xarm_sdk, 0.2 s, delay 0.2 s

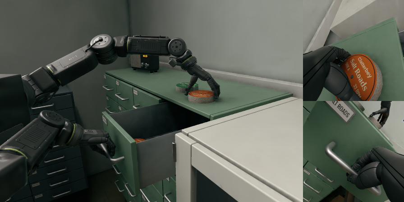R 384 155 62, 22 22 -95, 67 68 31, 0, tips 13 39 103, 18 44 104, 3 39 104, -11 45 101, -23 52 91. L 660 418 190, 0 0 -100, -98 18 0, 81, tips 13 19 99, 18 -95 101, 3 -95 102, -10 -94 100, -23 -80 90. Camera 710 -360 414, -29 91 -30, 96 29 -5
right.set_servo_cartesian([384.3, 155.1, 61.9, 161.8, 0.0, 135.3])
right.set_gripper_position(0)
right.move_thumb(12.8, 38.7, 102.7)
right.move_index(18.0, 43.9, 104.1)
right.move_middle(3.3, 38.8, 104.4)
right.move_ring(-10.8, 44.8, 101.3)
right.move_little(-23.0, 52.4, 91.3)
left.set_servo_cartesian([659.6, 418.4, 189.7, -180.0, -0.1, -100.2])
left.set_gripper_position(850)
left.move_thumb(12.6, 19.2, 98.6)
left.move_index(17.6, -95.2, 101.0)
left.move_middle(3.3, -94.9, 102.4)
left.move_ring(-10.5, -93.9, 100.0)
left.move_little(-23.0, -79.6, 89.8)

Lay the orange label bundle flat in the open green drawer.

right.set_servo_cartesian([383.4, 154.1, 65.3, 161.7, 0.0, 135.0])
right.move_thumb(18.9, 72.9, 78.6)
right.move_index(15.6, 22.6, 92.1)
right.move_middle(4.2, 27.9, 97.5)
right.move_ring(-10.1, 40.1, 99.3)
right.move_little(-22.5, 48.5, 91.0)
left.set_servo_cartesian([659.0, 418.2, 190.2, -180.0, 0.0, -100.2])
left.move_thumb(12.8, 13.9, 101.8)
left.move_index(17.7, -89.7, 104.3)
left.move_middle(3.3, -91.6, 104.0)
left.move_ring(-10.4, -85.7, 101.8)
left.move_little(-23.6, -76.3, 90.4)
